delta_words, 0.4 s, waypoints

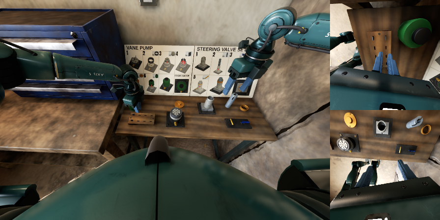R 276 286 337, -1 100 -1, 97 1 26, 70. L -143 452 376, 0 100 0, 30 0 95, 14. Base. Head -3 51. Camera 529, 0 77 63, 100 0 0

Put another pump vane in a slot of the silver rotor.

R right 0 L left 44 down 32 away 5 ccw 15
